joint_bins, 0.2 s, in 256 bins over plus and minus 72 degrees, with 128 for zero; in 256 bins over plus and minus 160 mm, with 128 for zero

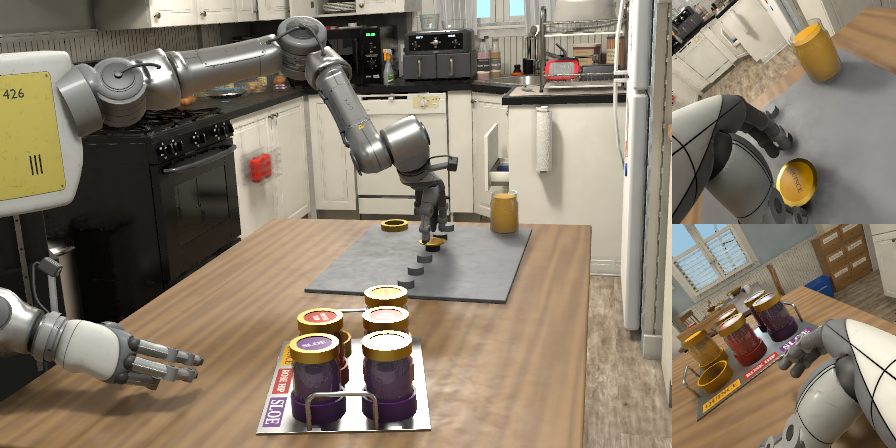R joints 43 33 -67 100 18 -21 110, 624 99 44, -12 88 -47, 99 14 0, 76, tips 11 5 133, 25 97 135, 7 97 135, -11 43 71. L joints 39 100 -72 101 71 -85 146, 389 752 50, -2 2 -100, 59 -80 -2, 64, tips 12 -11 134, 26 -91 136, 7 -91 135, -11 -43 72. Torso joints 752. Base. Camera 1614 -246 484, -82 51 -25, 54 84 -6

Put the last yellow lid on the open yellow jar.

128 128 128 128 128 128 128 186 128 128 128 128 128 128 128 128 128 128 128 128 127 127 127 127 127 129 129 153 128 126 128 128 128 128 128 130 128 128 128 128 128 128 128 128
